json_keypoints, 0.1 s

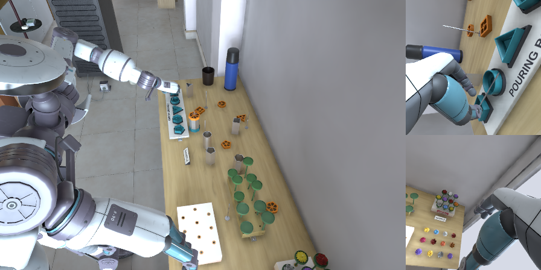R 406 -499 1447, 0 0 -100, 96 -27 0, 119, tips 21 -14 152, 30 130 154, 6 130 155. L 487 678 909, 10 67 -73, -99 14 -1, 10, tips 22 -37 153, 24 -80 155, 9 -55 93. Base. Camera 473 -688 1931, 10 68 -72, 99 -15 0
{"right": {"points": [406.8, -499.3, 1566.7, 339.5, -480.9, 1446.8, 473.5, -518.0, 1446.5], "thumb": [21.3, -13.6, 151.9], "index": [29.9, 129.6, 153.6], "middle": [5.8, 130.3, 154.5]}, "left": {"points": [474.8, 597.0, 997.2, 472.2, 679.8, 909.0, 502.0, 675.4, 909.2], "thumb": [21.7, -36.9, 152.8], "index": [23.5, -80.1, 154.8], "middle": [8.7, -54.6, 93.1]}, "base": [0.0, 0.0, 0.000]}

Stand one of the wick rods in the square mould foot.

{"right": {"points": [406.8, -499.3, 1566.6, 339.5, -480.9, 1446.8, 473.4, -518.1, 1446.4], "thumb": [21.2, -13.5, 151.9], "index": [30.0, 129.5, 153.6]}, "left": {"points": [475.3, 600.0, 994.2, 472.7, 682.7, 906.0, 502.4, 678.4, 906.2], "thumb": [21.6, -37.0, 152.8], "index": [23.7, -79.9, 155.1], "middle": [8.7, -54.6, 93.2]}, "base": [0.0, 0.2, 0.000]}
